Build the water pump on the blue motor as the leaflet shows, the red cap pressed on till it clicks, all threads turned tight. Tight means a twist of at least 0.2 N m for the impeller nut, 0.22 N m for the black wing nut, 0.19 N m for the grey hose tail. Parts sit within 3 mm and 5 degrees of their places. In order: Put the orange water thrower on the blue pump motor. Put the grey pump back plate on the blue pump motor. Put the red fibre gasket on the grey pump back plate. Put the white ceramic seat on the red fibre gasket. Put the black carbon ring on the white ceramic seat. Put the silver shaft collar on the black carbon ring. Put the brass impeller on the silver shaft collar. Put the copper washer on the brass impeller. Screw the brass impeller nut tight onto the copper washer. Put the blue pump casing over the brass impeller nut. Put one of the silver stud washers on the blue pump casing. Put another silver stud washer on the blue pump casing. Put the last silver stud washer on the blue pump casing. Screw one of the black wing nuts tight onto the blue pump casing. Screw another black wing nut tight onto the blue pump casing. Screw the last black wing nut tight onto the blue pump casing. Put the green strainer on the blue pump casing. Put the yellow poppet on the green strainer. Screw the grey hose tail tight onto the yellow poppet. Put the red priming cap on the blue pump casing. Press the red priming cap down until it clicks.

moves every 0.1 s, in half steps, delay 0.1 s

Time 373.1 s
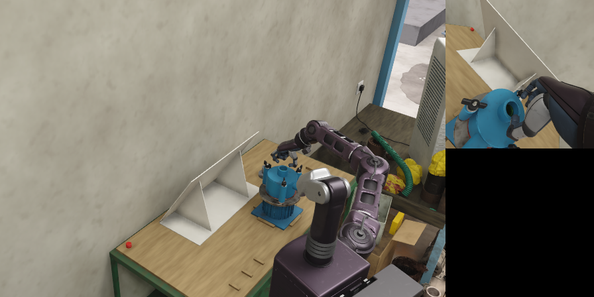C534 R568752607500600500411500547022t514515590i514563591m505537562r492534555l482533550e622712541

R501484496
hold
hold
R498500498
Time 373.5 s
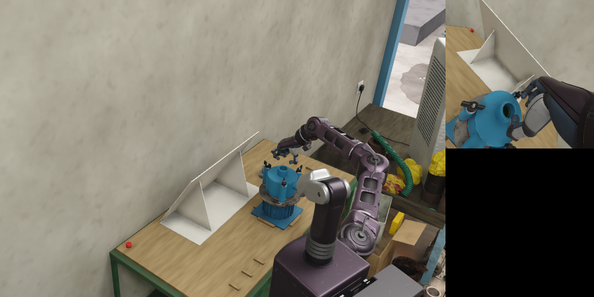C534 R568750607500600500412500547022t514515590i514563591m505537562r492534555l482533550e622710540

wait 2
Rt500500501i500501501
Rt500496507i498506508
Rt500488513i498516513
Rt502479512i500520510
Rt499479505i501514504
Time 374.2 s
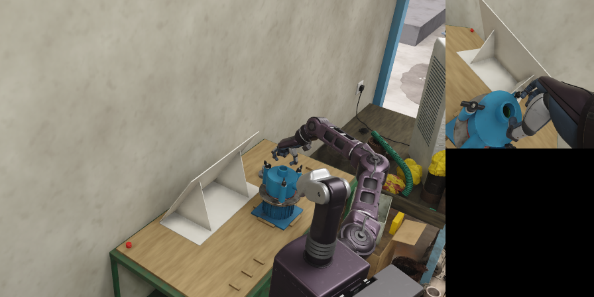C534 R568750607500600500412500547031t514510598i512572601m505537562r492534555l482533550e622710540

Ri501509500
hold
hold
hold
